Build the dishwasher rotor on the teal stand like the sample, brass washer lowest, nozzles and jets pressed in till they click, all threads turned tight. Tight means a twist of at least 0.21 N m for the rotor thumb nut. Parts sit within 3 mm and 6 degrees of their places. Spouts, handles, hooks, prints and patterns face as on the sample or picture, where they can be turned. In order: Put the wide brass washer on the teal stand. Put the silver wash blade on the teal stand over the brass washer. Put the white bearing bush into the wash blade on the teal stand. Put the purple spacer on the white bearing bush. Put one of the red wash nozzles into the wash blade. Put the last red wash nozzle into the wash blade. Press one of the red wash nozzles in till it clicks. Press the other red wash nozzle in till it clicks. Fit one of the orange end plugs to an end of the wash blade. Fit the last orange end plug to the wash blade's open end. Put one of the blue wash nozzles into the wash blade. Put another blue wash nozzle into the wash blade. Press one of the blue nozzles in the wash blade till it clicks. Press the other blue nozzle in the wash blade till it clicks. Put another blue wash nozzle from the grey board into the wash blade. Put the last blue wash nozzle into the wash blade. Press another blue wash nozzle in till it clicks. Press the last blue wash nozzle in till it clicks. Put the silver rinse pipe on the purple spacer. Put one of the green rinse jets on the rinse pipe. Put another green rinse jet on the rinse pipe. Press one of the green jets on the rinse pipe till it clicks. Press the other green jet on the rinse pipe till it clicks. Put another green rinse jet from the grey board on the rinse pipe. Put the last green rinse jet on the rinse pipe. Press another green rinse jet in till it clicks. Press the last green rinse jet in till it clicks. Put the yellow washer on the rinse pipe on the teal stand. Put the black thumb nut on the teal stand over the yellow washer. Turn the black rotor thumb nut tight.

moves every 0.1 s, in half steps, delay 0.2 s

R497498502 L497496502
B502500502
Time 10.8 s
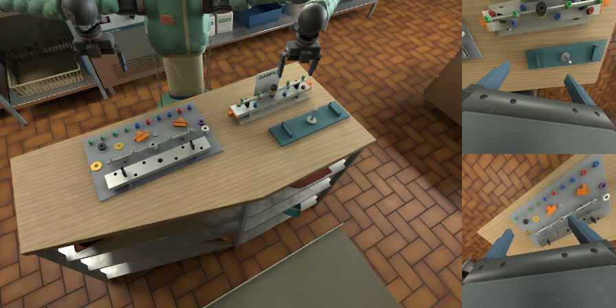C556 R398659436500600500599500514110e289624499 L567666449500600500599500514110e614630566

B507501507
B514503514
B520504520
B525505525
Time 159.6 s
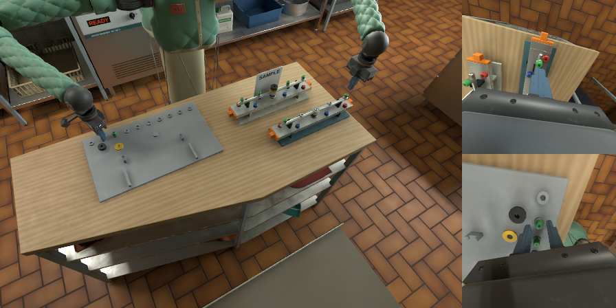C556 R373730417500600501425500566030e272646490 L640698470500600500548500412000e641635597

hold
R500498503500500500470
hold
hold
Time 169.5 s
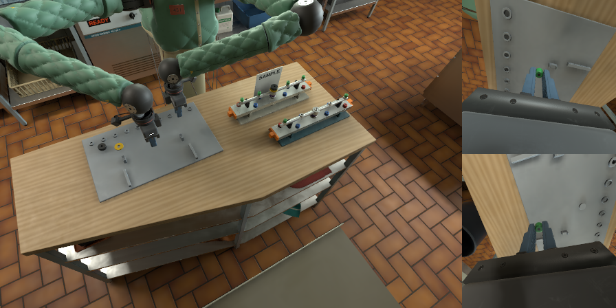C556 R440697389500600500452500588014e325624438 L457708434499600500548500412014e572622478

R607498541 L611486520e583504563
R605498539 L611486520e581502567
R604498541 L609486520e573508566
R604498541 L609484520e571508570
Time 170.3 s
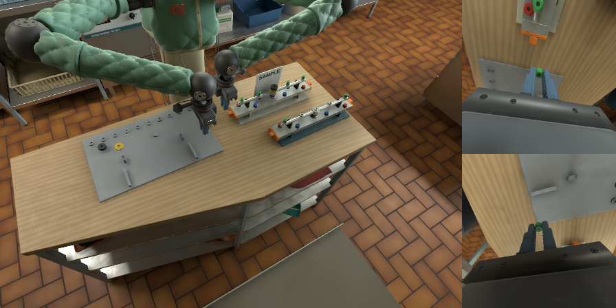C556 R485698405500600500452500588014e362619424 L504703441500600500548500412014e608620508

R604498538 L609492520e551516577
R605498539 L610492519e547516577
R603498539 L609494520e543518575
R604498541 L610494519e540520575
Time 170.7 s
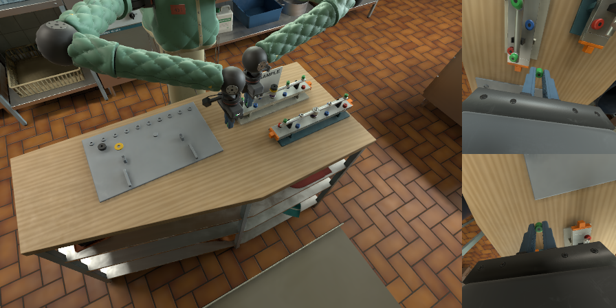C556 R509698413500600500452500588014e384619421 L529702445499600500548500412014e621621527

R601498540 L607496518e533520570
R601500540 L607494518e529514570
R600500539 L605494518
R603498539 L607494518
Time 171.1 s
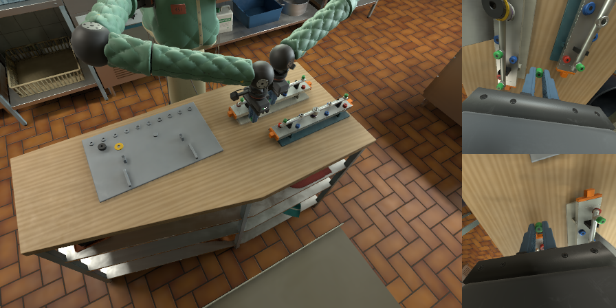C556 R532698422500600500452500588014e407619422 L553701449499600500547501412014e631624546

R603496539e613524526 L609494517e520518557
R604498541e615520532 L610494519e516516555
R603498539e614522538 L609494520e513516552
R603498539e615526542 L609494520e511516549
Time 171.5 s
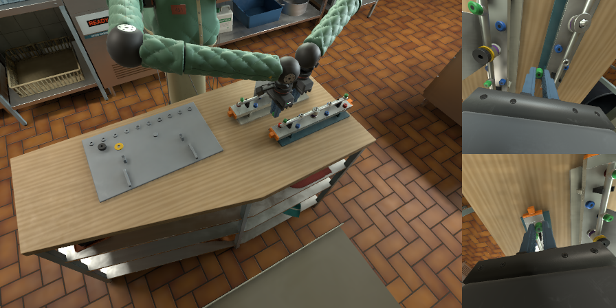C556 R554699429500600501452499588014e429622426 L577701452499600500548501412014e636627562

R599498537e610528546 L610494519e509516543
R577498531e589526541 L606494517e507514537
R556498523e570524535 L602494517e505514531
R528496512 L585492515e504512522
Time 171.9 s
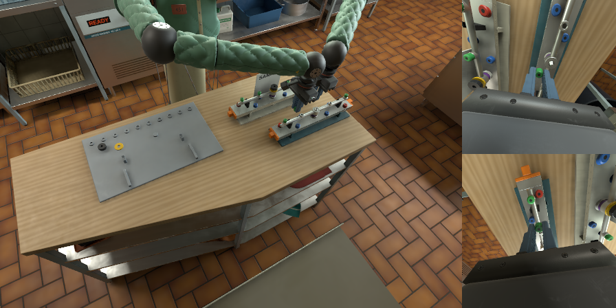C556 R577699437500600500452499588014e451624434 L601700456499600500548501412014e639630576

R506496505 L560494511e501506509
L529496506e500504497
R496496501
L498496501
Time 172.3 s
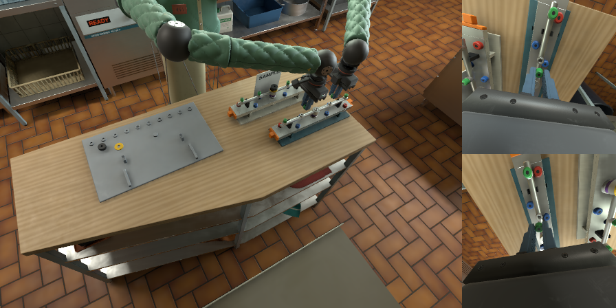C556 R585699440500600500452500588014e458625437 L620700459499600500548501412014e640631583

hold
hold
hold
R496496501 L496496501
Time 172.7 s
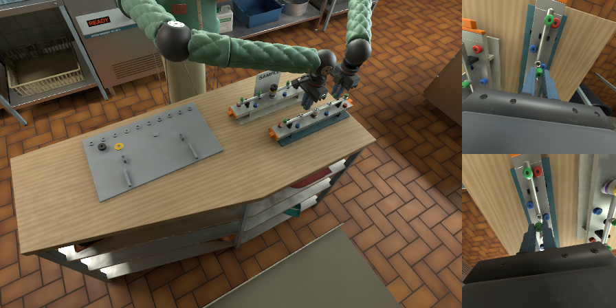C556 R585699440500600500452500588014e459625437 L621700459500600500548500412014e640632584

R493496500 L493494500
hold
hold
R498496501
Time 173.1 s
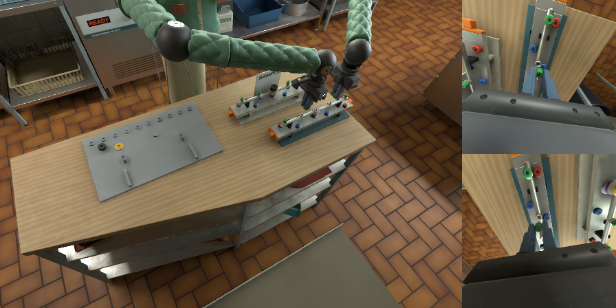C556 R585699440500600500452500588014e458625437 L621700459500600500548500412014e640631584

hold
R498502501
R500516503
R500528503 L496504501
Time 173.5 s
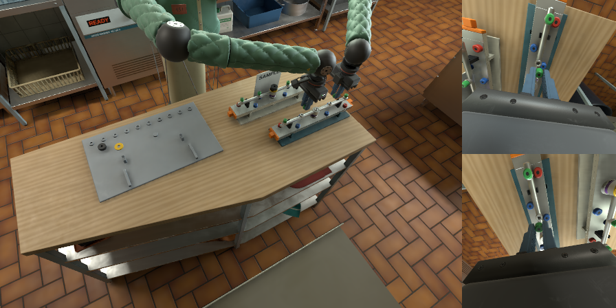C556 R585699440500600500452500588014e458625437 L621700459500600500548500412014e640631584

R500532503 L494522502
R498528501 L495534504
R498520501 L498532504
R497512502 L497524502
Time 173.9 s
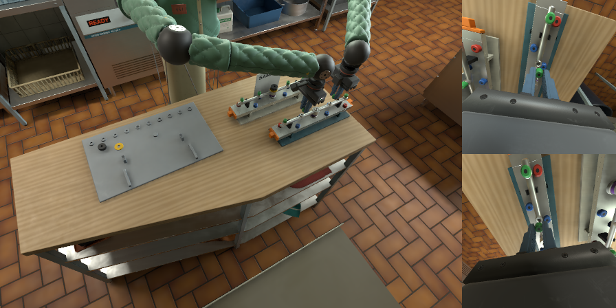C556 R585705440500600500452500588014e459629437 L620702459500600500548500412014e641632583

R497510502 L497518502
R497508502e520512510 L497510502
Re520510510 L498504501
hold
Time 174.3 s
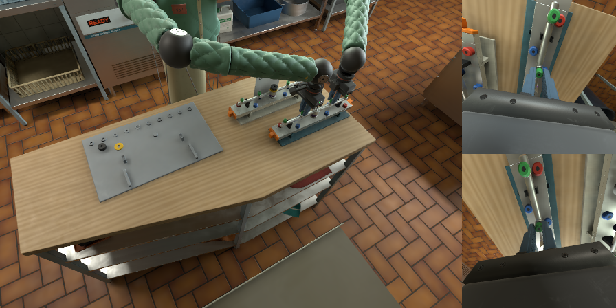C556 R585709440500600500452500588014e459631437 L620708459500600500548500412014e641634583

hold
hold
hold
R498496501500500500510 L497498500500502500510
R498496501500500500509 L497498500500502500509
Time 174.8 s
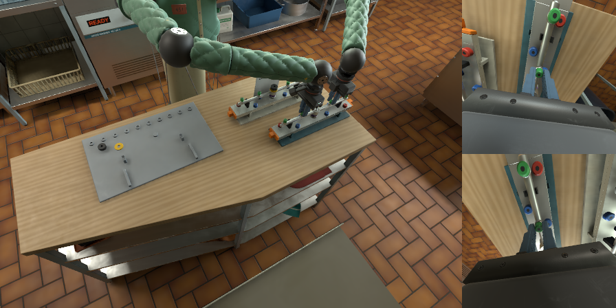C556 R585710440500600500452500588014e460630437 L620709459500600500548500412014e641635583

hold
hold
R496494501 L497492502
R496480501 L497480502
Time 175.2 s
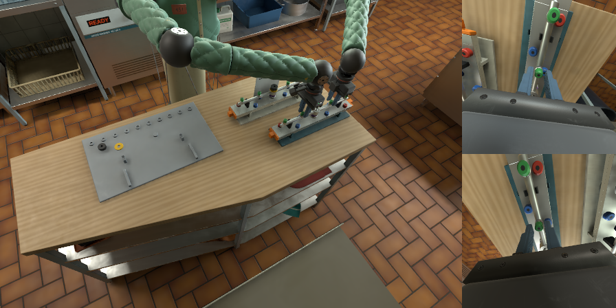C556 R585710440500600500452500588023e460630437 L620710459500600500547501412023e641635583

R494468502 L497468502
R495474504 L497474502
L497488502
hold
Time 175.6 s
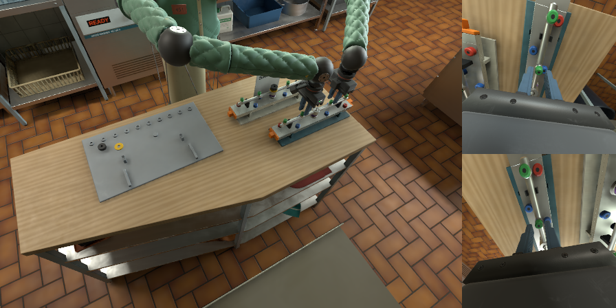C556 R585706440500600500452500588023e459629437 L620706459500600500547500412023e641634583

R499498498500500500477 L498498501500500500477
hold
hold
hold
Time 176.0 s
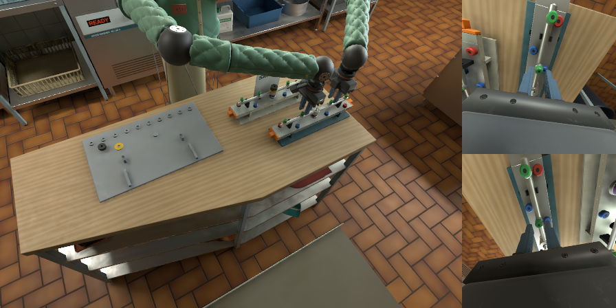C556 R585706440500600500452500588023e459629437 L620706459500600500547501412011e641634583

hold
hold
R497502502 L498502501
R497514502 L498514501e499502486
R498522501 L497522502e499504481
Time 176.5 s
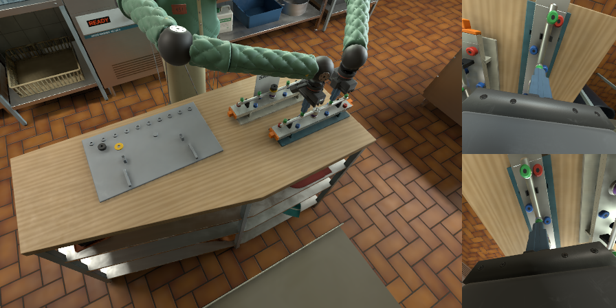C556 R585705440500600500452500588000e459629437 L620706459500600500547500412000e641634584

R498524501 L496524501e499506481
R498528501 L497530502
L498530501
hold
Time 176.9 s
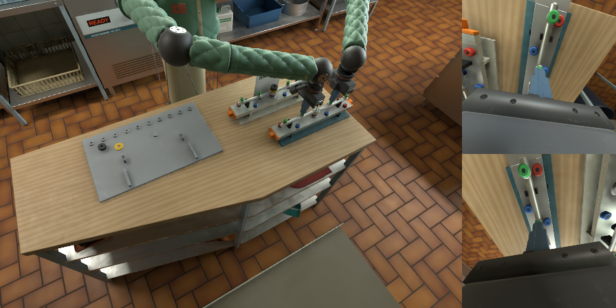C556 R585707440500600500452500588000e460630437 L620707459500600500547500412000e641634583

hold
hold
hold
R496500501 L496502501
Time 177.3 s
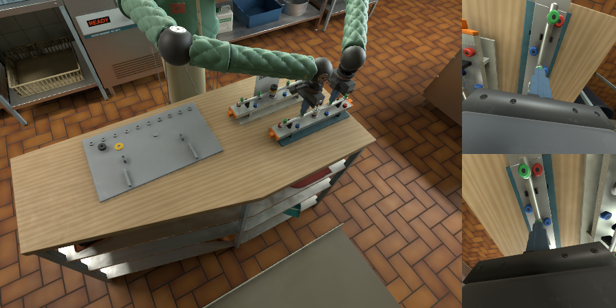C556 R585707440500600500452500588000e460631438 L620707459500600500547499412000e641634582

R489476498500500500540e497488500 L489476498501500502540
R455462493500496500540e463476483 L457462492500500500540
R417456491499490498540e431476466 L417456488499500498540
R386470486500486497537e412488458 L387468484499500498528
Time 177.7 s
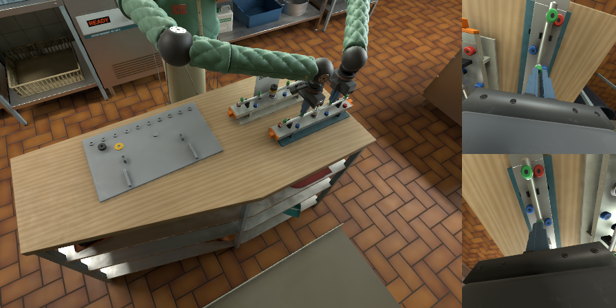C556 R584706439500600500452500588003e459630437 L620706458499600501547501412017e640634582

R378490485502486499500e412502460 L380484481
R383502482500486500500e415508465 L385498478
R389510480500486503500e413510469 L392506475
R393512479501484502500e411510473 L395508475
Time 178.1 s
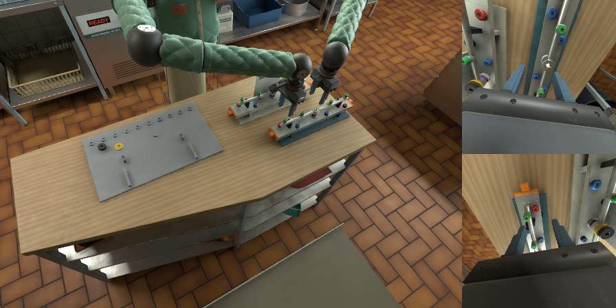C556 R561701436501600500444501583051e439624428 L597701455501600500547500412055e639630574

R390510478501486502500e406508477 L392506477
R383506479501486502500e401506480 L385506478
R383506482500486500500e401514483 L385506478
R384506483500486500500e402514487 L386506476
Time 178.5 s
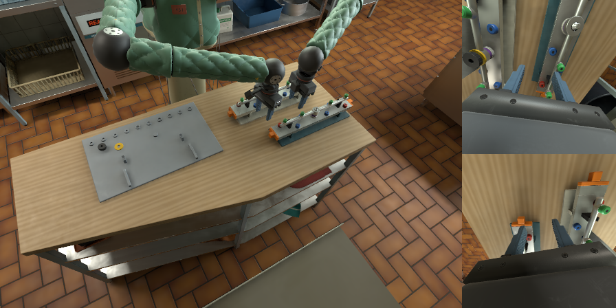C556 R538704432500600500435500576051e416623422 L574703449500600500547500412055e636627560

R384506480501486502500e403514492 L386508476
R386506479501484502500e402510497 L386510476
R386508479500484500500e400514501 L389510477
R384508480500486500500e400516506 L386510476
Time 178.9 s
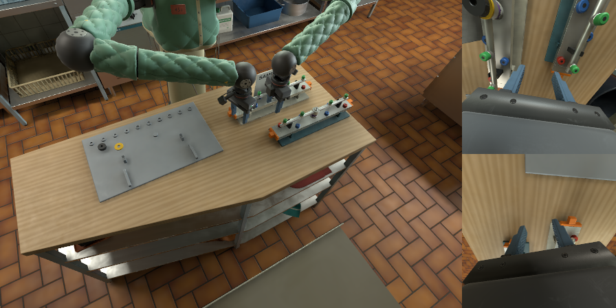C556 R513706427500600500428500569051e393623420 L550705444500600500547500412055e629625542

R385506482500486500500e397514511 L386508476
R387506481500486500500e397516515 L389510477
R386506479500486503500e400520519 L389510477
R387506481500486503500e403516523 L389510477
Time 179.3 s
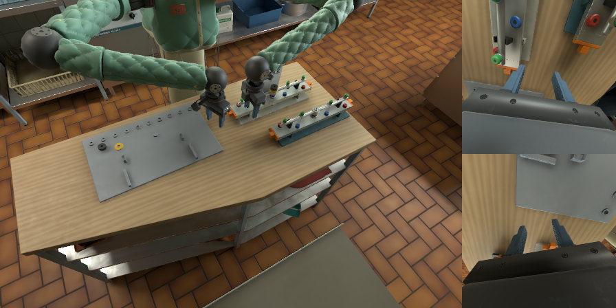C556 R489708423501600500420501560051e368624422 L526708439500600500547500412055e619624523

R389508480500486500500e402516529 L390510478
R390506481500486500500e403518533 L390508478
R388506482500486500500e402518539 L389508477
R385506482500486500500e406518544 L389510477
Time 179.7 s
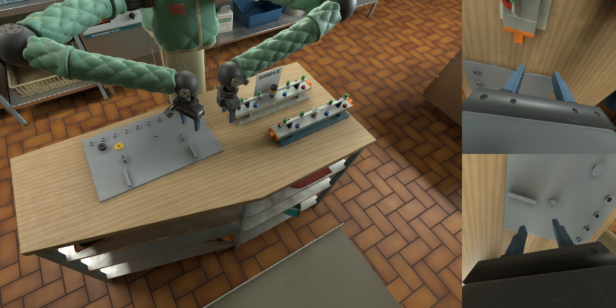C556 R465710418501600500414501552051e344626428 L502710433500600500547500412055e605624504

R387506481501486502500 L390510478
R390506481500486503500 L393510479e411516429
R391506480498486501500 L392510477e405518431
R393504482500486500500 L392506477e404518436
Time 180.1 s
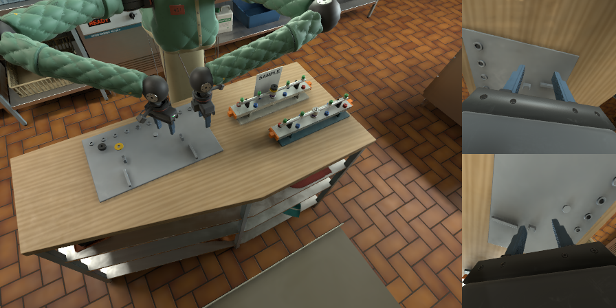C556 R440712414500600501409500542051e322629439 L478713428500600501547500412055e588625488

R388506482500484500500 L390508478e398524438
R391506483498484501500 L393508479e401524446
R391506483498486501500 L393510479e399526450
R389506480501486502500 L392510477e390528451
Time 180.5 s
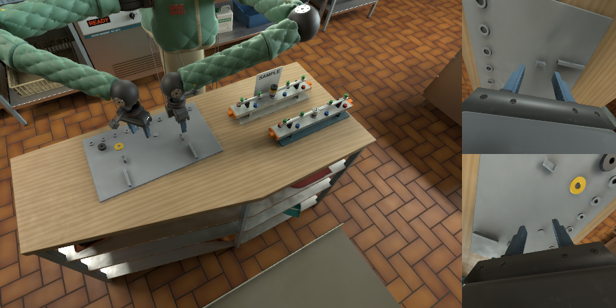C556 R416714410501600500405501531051e302633453 L454715423500600501547500412055e568627475

R389506480501486502500 L392508477e392530457
R390506481498486501500 L392510477e391530463
R388504482498486501500 L390510478e384530466
R391504483500486500500 L393510479e386532472
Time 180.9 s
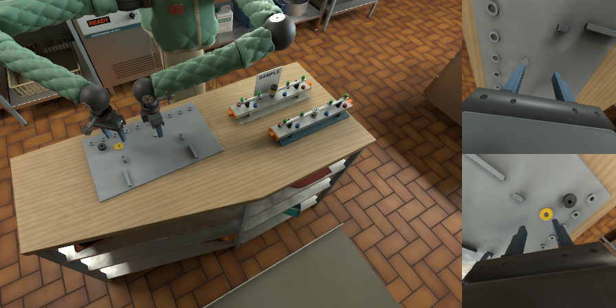C556 R392716405500600501402500521051e287638468 L430718418500600501547500412055e547631466

R390504481500486500500 L392510477e385534478
R391506480498486501500 L392516477e381536483
R395504482498486501500 L399520480e382540487
R413502486498488501500 L417520484e398540493
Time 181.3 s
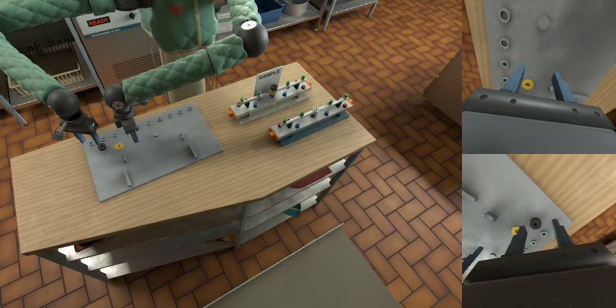C556 R368718401501600500401501511051e276642483 L407721413500600501547500412055e524635460

R440502492501492502500 L443516490e423534497
R469498495 L471506494
R493496500 L494498499
R500498503498500501500
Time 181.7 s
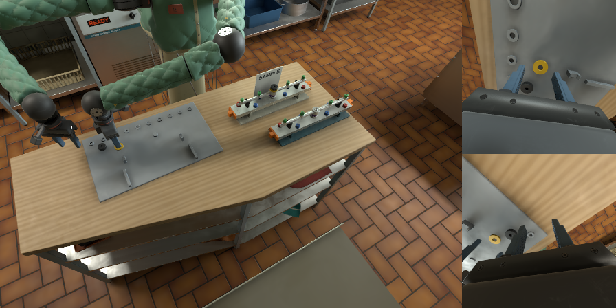C556 R351719398501600501400500503051e270645493 L390726409500600501547500412055e505641459

hold
R500496503
hold
R504496502
